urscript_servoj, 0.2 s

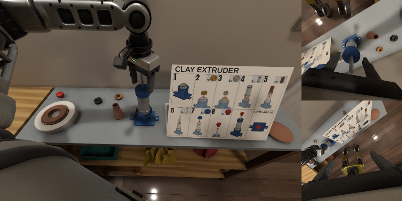R joints 156 9 -129 64 -24 105 -140, 395 -83 538, 0 0 -100, 0 -100 0, 110. L joints 105 51 -100 115 99 -88 -135, 396 195 217, 0 0 -100, 30 95 0, 67. Torso joints 454. Base. Head 24 49. Camera 111 32 505, 60 27 -75, 41 -91 0
servoj([2.7283, 0.1550, -2.2568, 1.1255, -0.4269, 1.8324, -2.4398]) # right
rq_move(0) # right
servoj([1.8255, 0.8926, -1.7441, 2.0079, 1.7206, -1.5291, -2.3499]) # left
rq_move(99) # left
set_torso([0.454])
set_base([0.000, 0.000, 0.0000])
set_head([0.4261, 0.8491])

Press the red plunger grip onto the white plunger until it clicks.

servoj([2.7284, 0.1540, -2.2565, 1.1247, -0.4267, 1.8329, -2.4395]) # right
servoj([1.8454, 0.9590, -1.7322, 2.0390, 1.7428, -1.5604, -2.3272]) # left
set_base([0.000, 0.000, -0.0004])
